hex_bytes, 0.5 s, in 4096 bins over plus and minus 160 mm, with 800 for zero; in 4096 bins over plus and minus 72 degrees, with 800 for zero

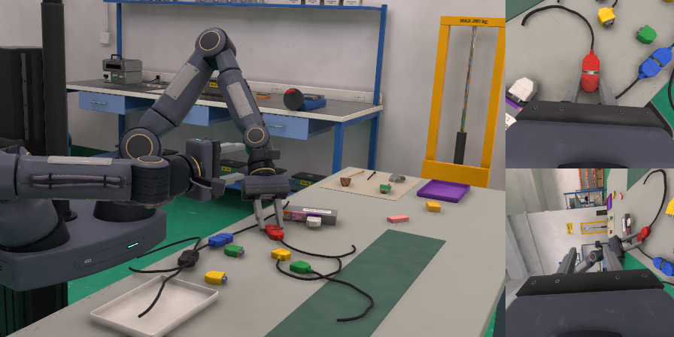R -20 269 1179, 65 0 76, 0 100 0, 50. L 62 463 1372, 17 77 -62, -96 0 -27, 35. Camera 480, 1 23 97, 100 -4 0

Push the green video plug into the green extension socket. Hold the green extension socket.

7FF7F680179180E7D48BD8B67F677C7FA7F880E9C2
